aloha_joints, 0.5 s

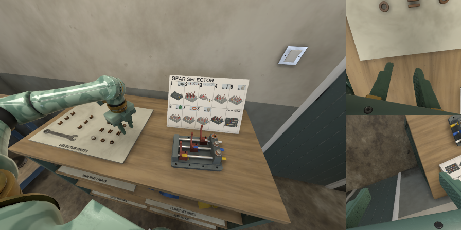R joints 142 31 -119 43 -128 157 121, 516 -368 481, 0 0 -100, 0 100 0, 110. L joints 74 74 -70 119 120 -111 -23, 395 359 122, 1 0 -100, 98 -21 1, 33. Torso joints 360. Base. Camera 137 30 524, 70 27 -66, 36 -93 0
[1.288, 1.296, -1.227, 2.071, 2.089, -1.937, -0.402, 0.30, 2.476, 0.544, -2.085, 0.756, -2.241, 2.733, 2.116, 1.00, 0.360, 0.000, 0.000, 0.000]

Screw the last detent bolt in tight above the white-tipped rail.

[1.232, 1.562, -1.223, 1.926, 2.091, -1.795, -0.073, 0.30, 2.477, 0.543, -2.085, 0.757, -2.242, 2.732, 2.116, 1.00, 0.360, 0.000, 0.000, 0.000]
